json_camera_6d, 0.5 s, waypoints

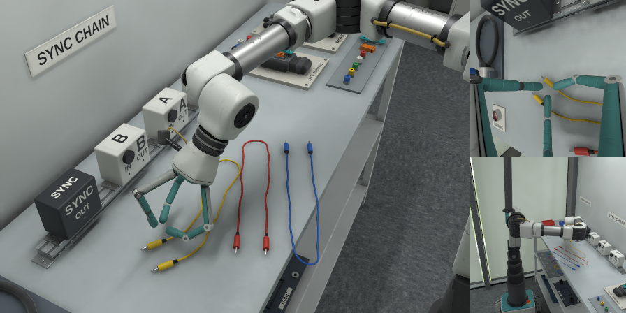R -148 148 899, -48 81 33, 73 17 66, 22, tips 0 -17 167, 15 8 168, -15 8 168. Base. Camera 714, 0 -77 -64
{"arm": {"position": [-0.148, 0.148, 0.899], "rotation": [-0.483, -0.560, 0.673, 0.730, 0.166, 0.663], "gripper": 0.022, "thumb": [0.000, -0.017, 0.167], "index": [0.015, 0.008, 0.168], "middle": [-0.015, 0.008, 0.168]}, "base": [0.000, 0.000, 0.000]}

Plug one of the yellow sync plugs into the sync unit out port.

{"arm": {"position": [-0.151, 0.181, 0.916], "rotation": [-0.582, -0.519, 0.627, 0.678, 0.116, 0.726], "gripper": 0.022, "thumb": [0.000, -0.017, 0.168], "index": [0.015, 0.008, 0.168], "middle": [-0.015, 0.008, 0.168]}, "base": [0.000, 0.000, 0.000]}
